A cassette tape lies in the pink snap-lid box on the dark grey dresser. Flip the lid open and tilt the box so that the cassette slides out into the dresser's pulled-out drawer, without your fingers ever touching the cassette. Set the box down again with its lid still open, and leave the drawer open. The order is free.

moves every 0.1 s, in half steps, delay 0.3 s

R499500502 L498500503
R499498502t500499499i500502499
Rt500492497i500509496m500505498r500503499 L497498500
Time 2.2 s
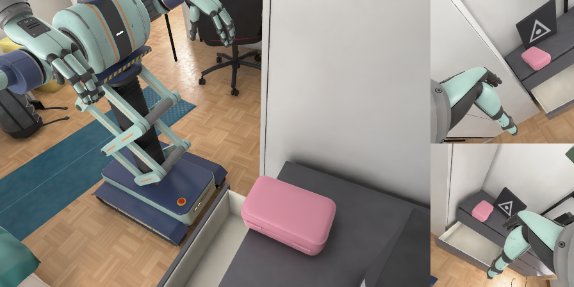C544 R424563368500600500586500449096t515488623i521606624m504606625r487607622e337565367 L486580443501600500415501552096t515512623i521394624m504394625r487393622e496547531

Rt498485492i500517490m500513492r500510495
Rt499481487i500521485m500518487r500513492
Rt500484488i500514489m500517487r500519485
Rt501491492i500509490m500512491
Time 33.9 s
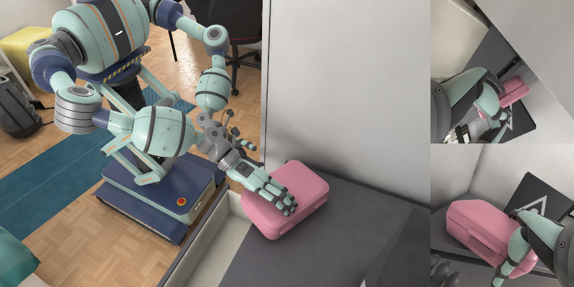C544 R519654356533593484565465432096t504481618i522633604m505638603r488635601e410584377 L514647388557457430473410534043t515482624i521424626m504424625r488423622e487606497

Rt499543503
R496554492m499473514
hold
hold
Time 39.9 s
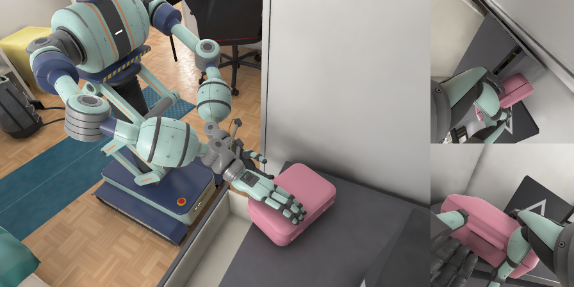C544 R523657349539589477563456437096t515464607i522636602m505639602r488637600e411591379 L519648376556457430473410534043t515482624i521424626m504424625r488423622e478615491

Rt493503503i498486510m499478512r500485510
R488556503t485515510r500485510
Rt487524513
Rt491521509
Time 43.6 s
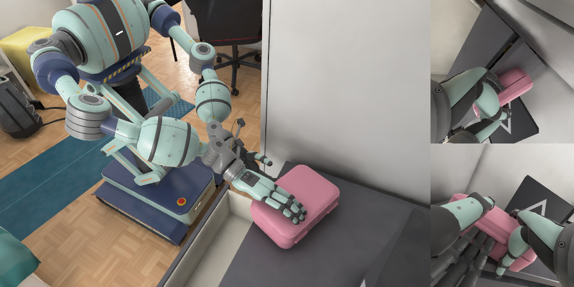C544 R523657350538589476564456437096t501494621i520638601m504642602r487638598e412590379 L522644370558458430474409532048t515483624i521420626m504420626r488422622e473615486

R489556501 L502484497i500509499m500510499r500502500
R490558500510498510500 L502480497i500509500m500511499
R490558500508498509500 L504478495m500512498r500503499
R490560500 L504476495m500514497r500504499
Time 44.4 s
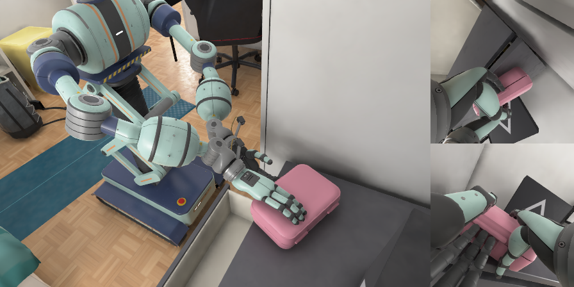C544 R523657350539589476563455437096t502494621i520638601m503641602r487638599e412590379 L522642370558460429474409531049t515483624i521421626m504417626r488423621e475614487

Lm500522495
Li500514498m501523494
R490564503 Li500514498m501524494
R490566503 L505482497491500495500i500515498m501525493
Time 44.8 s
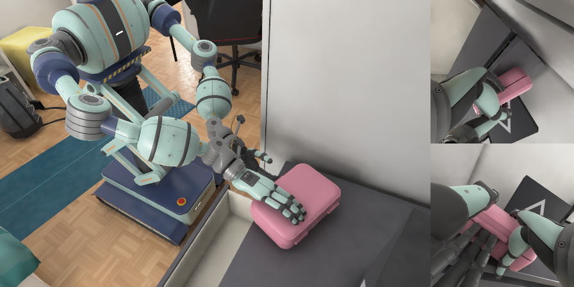C544 R523656349538589476563455437096t501494621i520638601m503641602r487637599e412590379 L522641370558460429475408531049t515483624i521421626m503417626r488424621e475613487

R489570504505494509500 L504482498487500494500m501526493
R491574505 L506482499485498496500m501527492
R491576505 L506480499485498496500i500515497m501528492
R491578505508496509500 L506478499485498496500i499515497m500529491
R489582507 L507478501485498496500i499516497m500530491
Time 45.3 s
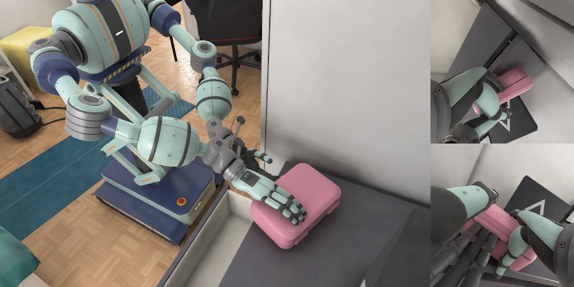C544 R523657349539589475563455437096t502494621i519638601m502641602r486637599e412590379 L522641370557457430474410534048t515483624i521422626m504417626r488423621e474614487

L506476499488500496500m501531490
L506476499488500496500m502532490
Lm502533489
hold
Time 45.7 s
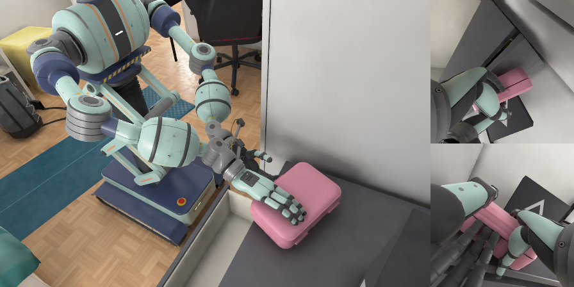C544 R523657349539588474562454437096t501493621i519639600m502642601r486638599e412591379 L522640370558452434474412540047t515483624i521424625m503418626r488423621e473616486

hold
R491576508 L507490501495498496500
R489570507511494512500 L506504502
R489564507 L502514504495498493500i500511498m501531488
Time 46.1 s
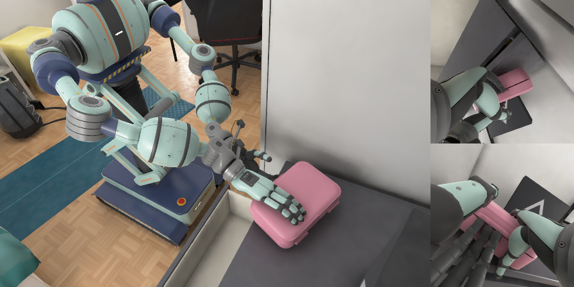C544 R523657349539588474562454437096t501493621i519640599m502643601r486638598e412591379 L522640370557451434474413542046t515483624i521425625m504419626r488423621e473617486

R489558507511494512500 L498518506497498495500
R489550504513496513500 L490520510498498496500i500497501m500525490
R488544503513498513500 L484524513500496497500i500490502m499503499
R490542503 L488526511i500489502m499480509
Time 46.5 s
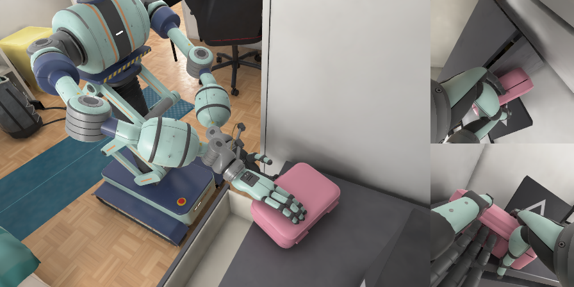C544 R523657350539589475564455438096t499495621i521639600m504643601r488639598e411591379 L522644370556449435471414542036t515483624i521436623m506428624r488424621e470618485

Lm499478508
Li500497500m499484505
R489544501510498516500
Lm500497501
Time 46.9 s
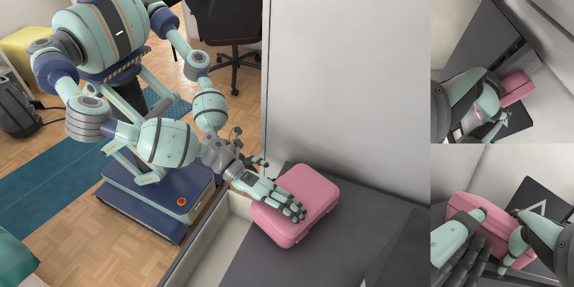C544 R523657350539589476564455437096t499495621i521639600m505643601r489639598e411591379 L521647371557447436468415542037t515482624i521426625m504435622r488424621e467621484

hold
Rt502522504i498487510m498486508r499489509 L496502505
Rt501507502i499496504m499494505r499496504 L486504514
Rt501499500i499500500m500499501r500499501 L477504525502498501500
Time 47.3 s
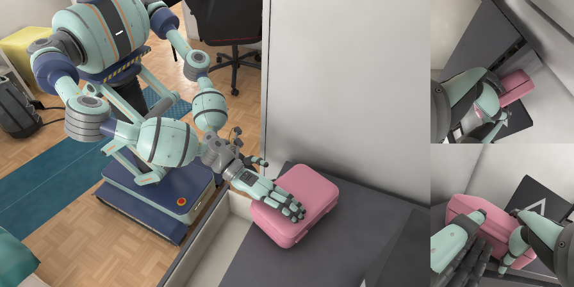C544 R523657351540589477563456436096t498497621i522639601m506643601r490639597e411591379 L520647371557447436468415542043t515483624i521424625m504424625r488424621e467621484

Rt501497499i500498501 L473506530
R491536498t500497499 L473504527500498500500
R484532508i499495505m499495505 L483502518500498500500
R478530518t502495498i499493507m499492507r499494506e516502512
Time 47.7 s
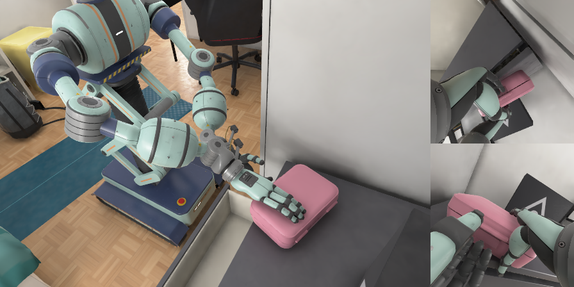C544 R523659351539589478563456436096t498498622i523643596m506647597r490643593e411591379 L517648375557448437468415541044t515483624i521424625m504424625r488424621e471622488

R473528527i499492509m499490509r499492508
R472524529i499490510m499488510r499491509 L499498502
R478510521t500499500i499489511m499487511r499490510
R486494512i499488511m500486511r499489510
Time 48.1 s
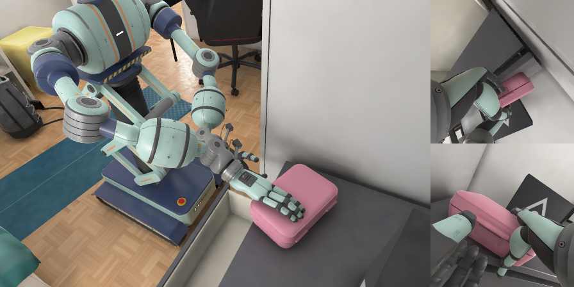C544 R521659352537590477565457437096t500493620i522644594m506649595r490644592e410590378 L514648377558448437468414541044t515483624i521424625m504424625r488424621e474624493

R491482505i500489510m500487510r500490509
R495474503m500490507r500492506e517480511
R503470502r500496503
R514468501503498502500t501500500m500497502r500501499
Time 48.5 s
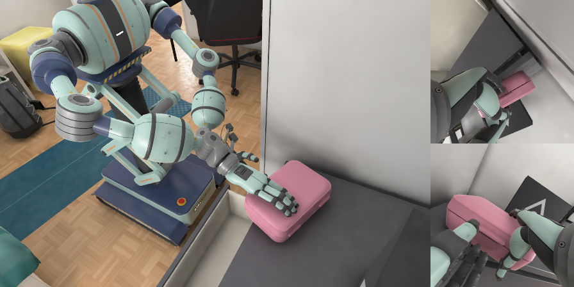C544 R519656355536591478566459437096t500491619i522637602m505641602r489637599e408587376 L514649377558448437468414541044t515483624i521424625m504424625r488424621e474624492

R518478499t502500500i500505496m500505497r500506496
R516490500t500501500i500506495m500508495r500506495
R507496501t502500500i500505495m500507495
hold
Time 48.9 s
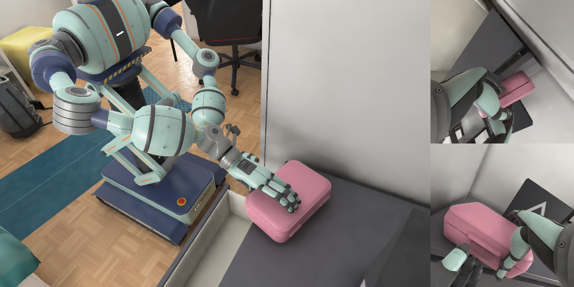C544 R521650355534592481567462437096t501490619i522631607m505633608r489633603e409582377 L515649377558448437468414541044t515483624i521424625m504424625r488424621e474624492

R496498502i500501499
Rt502501500
hold
hold
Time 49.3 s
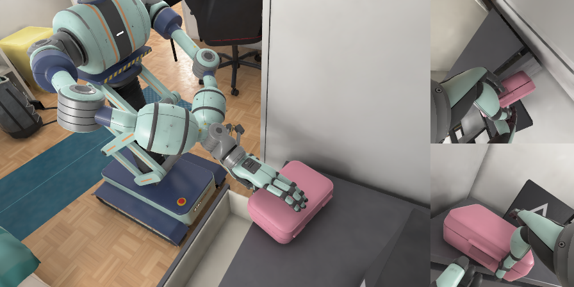C544 R523649355534592481567462437096t502489619i522637602m505641602r489638598e411582378 L515649377558448437468414541044t515483624i521424625m504424625r488424621e474624492

L496496505
R496500502t502501501 L495492506
L494490508
R496500502
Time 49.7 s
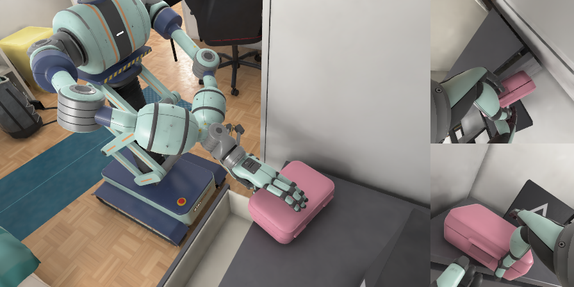C544 R523650355534592481567462437096t503490618i522637602m505641602r489638598e411582378 L515649377558448437468414541044t515483624i521424625m504424625r488424621e474624492

hold
hold
Rt509470484i499493505m499489506r499493506
Rt511466481
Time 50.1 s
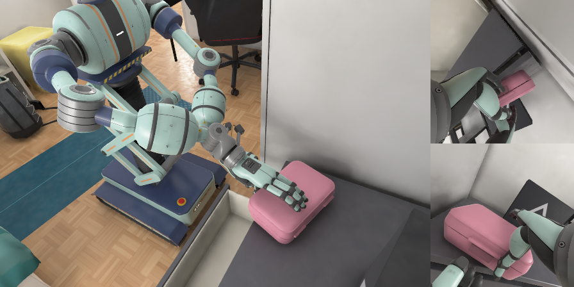C544 R523650355534592481567462437096t505490619i522637602m505641602r489638598e411582378 L514648378558448437468414541044t515483624i521424625m504424625r488424621e475624493

Rt510476485
Rt503495496 L496496502
Rt500501500
Rt499501501
hold
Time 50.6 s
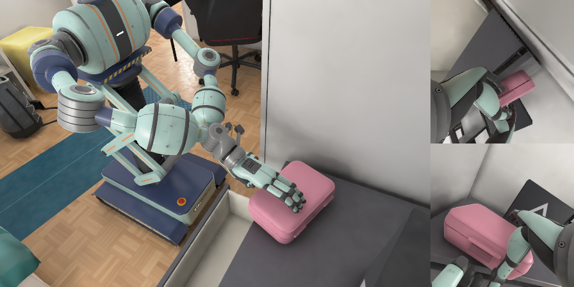C544 R523650355534592481567462436096t516462605i521631606m504631608r488631604e411582378 L514648378558448437468414541044t515483624i521424625m504424625r488424621e475624493

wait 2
R502504494502494501500 L501498498500496500500
R510508487503488502500 L502498494500494500500
R506514489503490502500 L502498491500492500500
R500520497 L502496491500492500500
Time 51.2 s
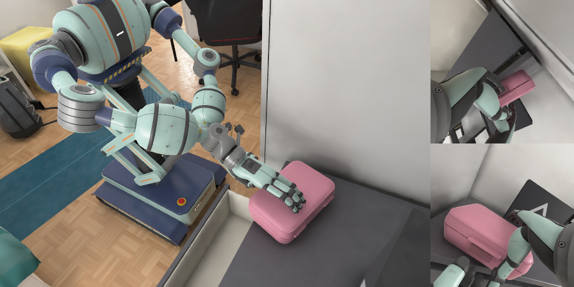C544 R523650355534592481567462436096t516464606i521630606m504630608r488631604e411582378 L514648378558448437468414541044t515483624i521424625m504424625r488424621e475624493

R495524503
R491528505
R489536507500500503500i500499501
R489544507m500496503e524530522
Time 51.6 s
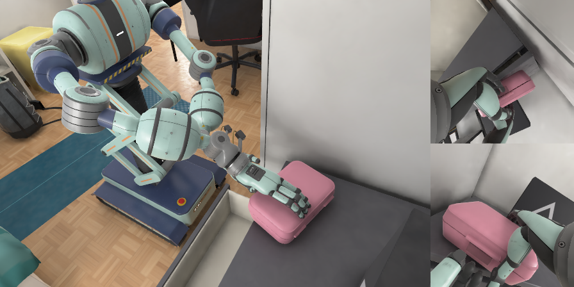C544 R526653352534593485572464440096t516464606i521630606m504631607r488631604e412584379 L515648375561448440466414539044t515483624i521424625m504424625r488424621e471623489

R487550507i500496503m500494505r499496502e524530522
R485556509m499492506r499495504
R483562512i500493505m499489507r499493505
R480566515i500491507m500487509r499491506
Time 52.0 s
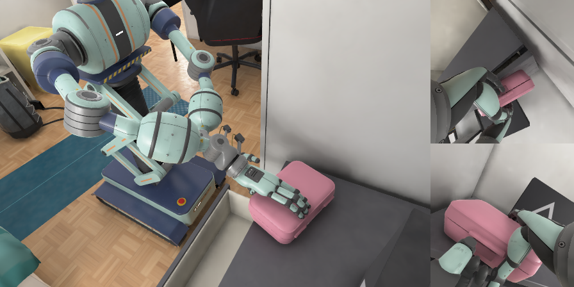C544 R525655353536591482570461441096t516464606i521634604m504636604r488635602e412587379 L515647376562448441466415539044t515483624i521424625m504424625r488424621e470623488

R479566514i500489508m500484510r499489508
R479568514i500486510m500480512r499487509
Ri500484512m499477513r499486510
Ri500481513m499475514r499484511
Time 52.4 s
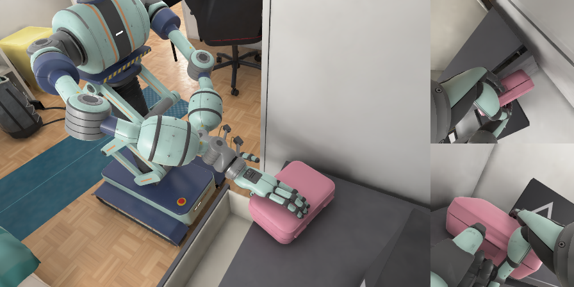C544 R525657353539590480569457441096t516464606i521637601m504641601r488638598e412590379 L515647376562448441466415539044t515483624i521424625m504424625r488424621e470623488

Ri500479514m499472515r499483512
Ri500478514m499470515r499481513
Ri499476515m499468516r499480513
Ri499475515m499466516r499478514
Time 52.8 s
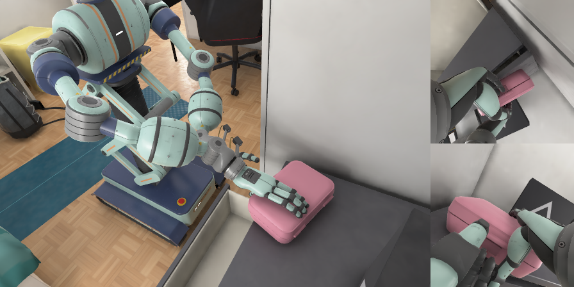C544 R525657354540589480568456441096t516464606i522638600m505641601r488639597e411591379 L515647376561448441466415539044t515483624i521424625m504424625r488424621e470623488

Ri499475514m498465515r498477514 L501504498
Ri499475514m498465514r498477514 L505508497
Ri499475513r498477514
Ri499475513m498465513r498476513
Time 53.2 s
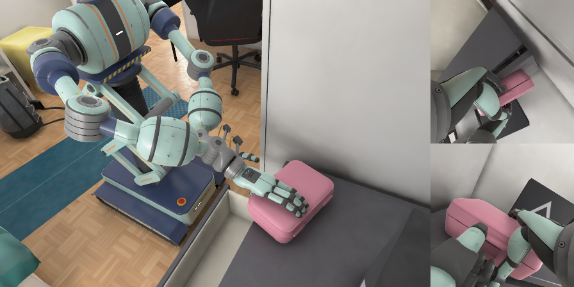C544 R525656354541589481567456440096t515464606i522635603m505638603r488636600e411591379 L515647376561448441466415539044t515483624i521424625m504424625r488424621e470623488

Ri498474513r498476513 L501504498
Rr498475513
Ri498474513m497466512
R479578507505492522500r497475513
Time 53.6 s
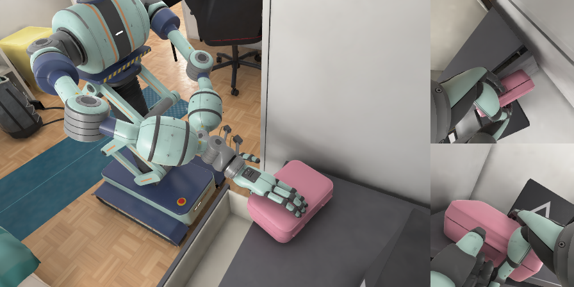C544 R525656353541589481567456440096t515463606i522632605m505636605r488634602e411591378 L515647376561448441466415539044t515483624i521424625m504424625r488424621e470623488

R479576504504488524500i498474513m497466511r497474513
R477574500506484525500m497466511
R476574498504482527500i498474512
R476576498501484524500i499475512r498476512
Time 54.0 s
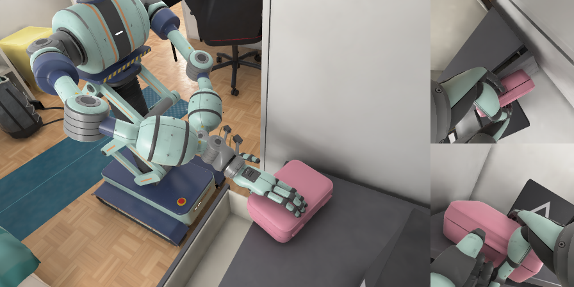C544 R525655353542589481567456440096t515463606i522631606m505634605r488633603e411591378 L515647375561448441466415539044t515483624i521424625m504424625r488424621e469623488

Rt499500500
hold
Ri499478510
Rm498470510r498479511
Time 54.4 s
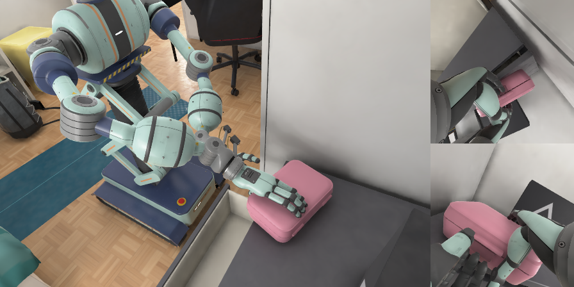C544 R525654353542589483570457443096t516463606i521628608m504631607r488629605e409590377 L515647376561448441466415539044t515483624i521424625m504424625r488424621e469623488

Rt501500500i502510491m500505499r498508495
Ri505511492m501495507r496503500
Ri507508494m500495507r494499504
Rt499500500i506497505m498496508r489495507
Rt499500500m496496507r488495507
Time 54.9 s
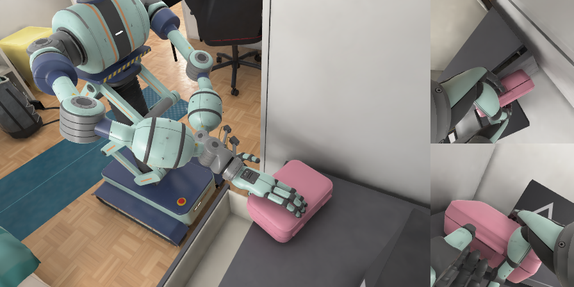C544 R524656353541590484570458443096t516463606i522637601m505640602r488638599e409591377 L515647376561448441466415539044t515483624i521424625m504424625r488424621e469623488

Ri502494508m494496508r488494508
Ri501491509m493496507
Rm493496508r491491510
Rm495492509r491491509
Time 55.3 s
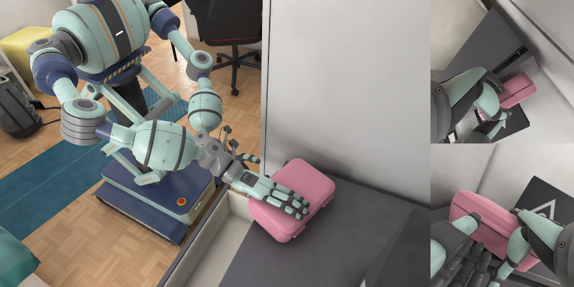C544 R523658353540590485571459443096t515463606i526645595m505652596r485648592e409592377 L515648375561448441466415539044t515483624i521424625m504424625r488424621e469623488

hold
Rm496491509r491492509
Rm496492509r491492509
hold
R486546499499492520500
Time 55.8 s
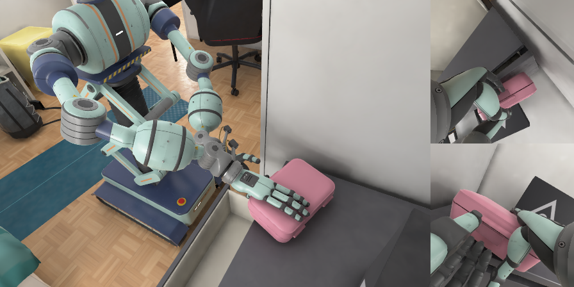C544 R523659353540590484572459444096t515463606i525645594m501654597r481648592e409592377 L515648375561448441466415539044t515483624i521424625m504424625r488424621e469623488

R483546502501492521500
R483548505503492522500
R483552505503492522500
R483558505500492523500
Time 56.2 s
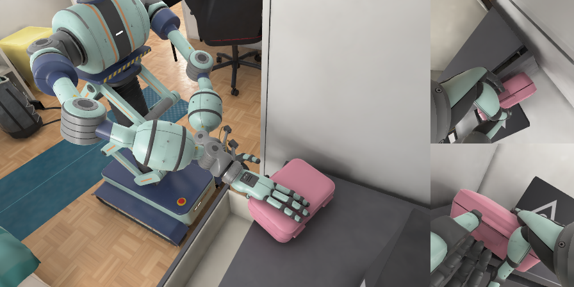C544 R523659353539591485572459444096t515463606i525646593m501655596r478649591e409591377 L515648375561448441466415539044t515483624i521424625m504424625r488424621e469623488

R483564502498490524500
R483564499
R500508497500500500500
R501508496
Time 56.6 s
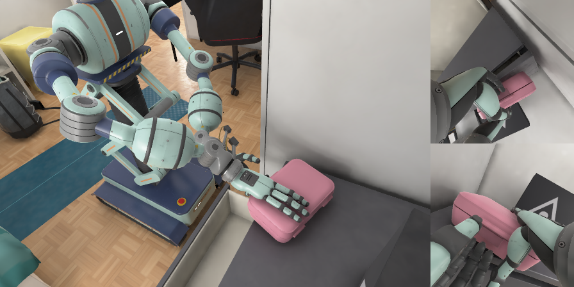C544 R523659355538592488572463441096t515463606i525647592m501657593r478651588e409590377 L515647375561448441466415539044t515483624i521424625m504424625r488424621e469623488

Rr493491510
Ri500495505r494493507
Ri500495506m498494507r494494507
Ri500495506r495494506
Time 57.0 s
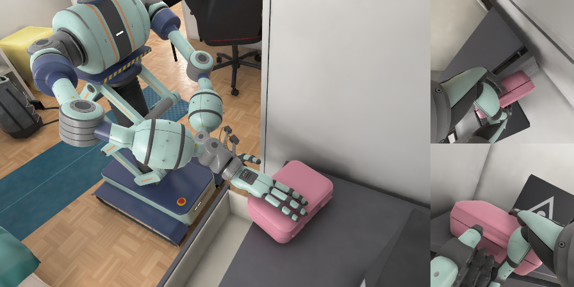C544 R524657355542590488568459439096t515463606i526641599m500652599r476647593e408592376 L516648375562448440466414539044t515483624i521424625m504424625r488424621e469623488

Ri500494506m499494507r496494506
Rm499493507r496493507
Ri499493506m499493507r496493507
R486530502510496513500i499494506m499493507
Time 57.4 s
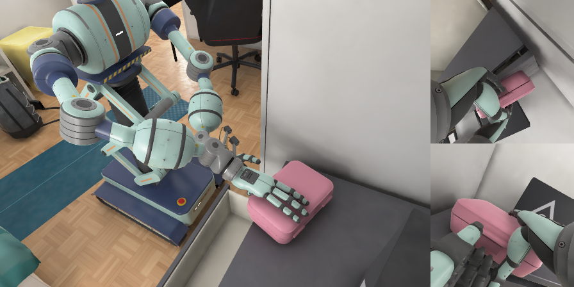C544 R524657354541590486570459442096t515463606i525640600m497651602r472645596e408591377 L516648375562448441466415539044t515483624i521424625m504424625r488424621e470623488

R483534499512492514500i499494506m499493507r496493507
R480542497512490514500i499493507m500492508
R478552498510490516500i503492507m496492508r490491507
R477562500509492517500i503492507
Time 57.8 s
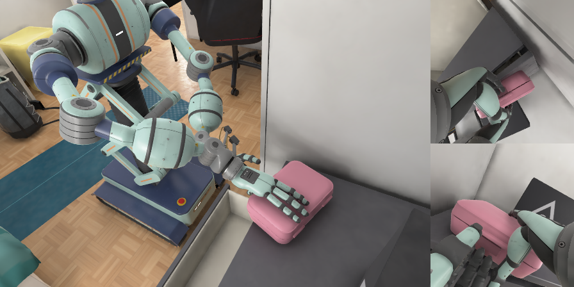C544 R524656354540590486571459443096t515463606i523639602m495650603r471644597e408590377 L516648375562448441466415539044t515483624i521424625m504424625r488424621e469623488

R476572501507492521500m496490509
R474582497503490522500
R474590494497488526500
R473590492
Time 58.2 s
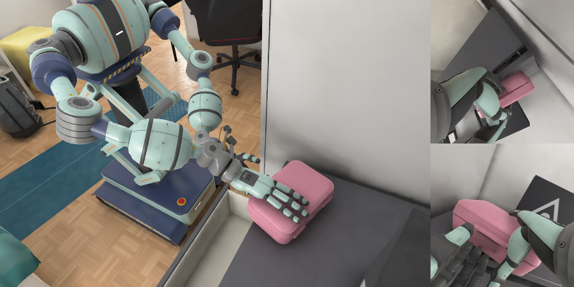C544 R523656355541591493573463443096t515463606i524641600m495654600r471647593e407590376 L515647375561448441466415539044t515483624i521424625m504424625r488424621e469623488

R472588490
hold
R503516492502500501500
R505514494
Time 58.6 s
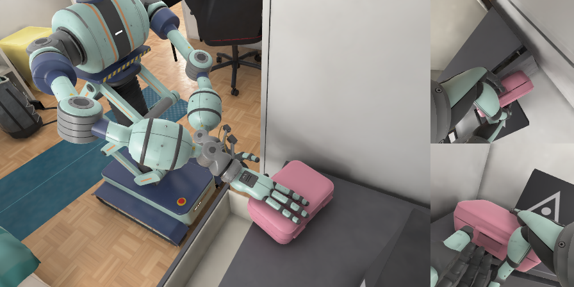C544 R523657356540592498572467438096t515463606i528646594m499660592r475653584e408591376 L515647376561448441466415540044t515483624i521424625m504424625r488424621e469623488

L502506497
Ri500494506
hold
R488540496i501494505 Lr500500501
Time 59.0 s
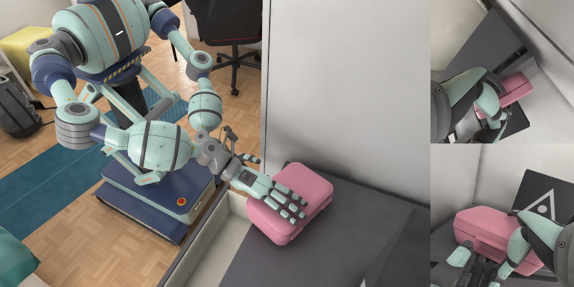C544 R525655356547588500565466433096t515463606i527638603m495654599r472650590e406593375 L516648375562448440466414539044t515483624i521424625m504424625r488423621e469623487

R488538496i501494505 L501504498
R487536500i501493506
R486534502
R487534500m498491508
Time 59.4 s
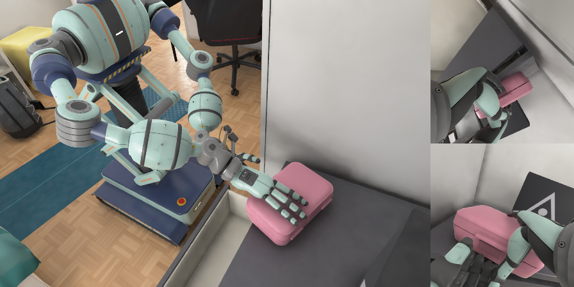C544 R524655355545589497568464436096t515463606i526637604m493652601r468647593e407591376 L515648375561448441466415539044t515483624i521424625m504424625r488423621e470623488

R487532500i502493506m497492508 Lr500500499
hold
R486530502i501493506m497492508
R488530503m497492507
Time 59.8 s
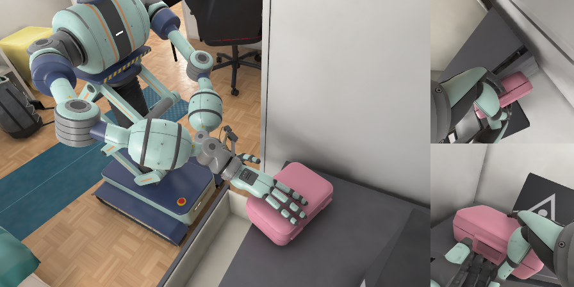C544 R524654355544590497568464437096t515463606i526635606m492650603r468645595e406591375 L515648375561448441466415539044t515483624i521424625m504424625r488423622e470623488

R489528501m496492507
R489520501r494492506
R489508501m497492507r494492506
R484508495502498514500r493493505
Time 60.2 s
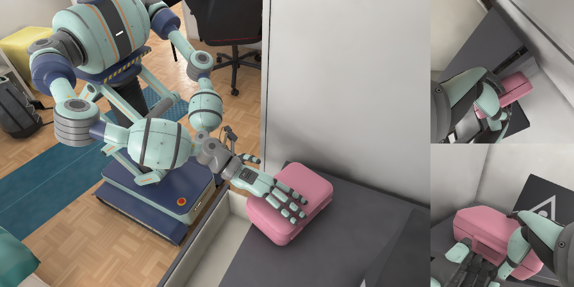C544 R524654355543590496569464438096t515463606i526633608m490649605r466643597e406590375 L516648375562448441466415539044t515483624i521424625m504424625r488423621e470623488

R477512490495500519500i500498502m498493506r494494504
R474516484491502518500i499498501m498493505r494494503
R476518486491502518500i498497502m499493506r496494503
R479520491494502513500m498494505r500497503
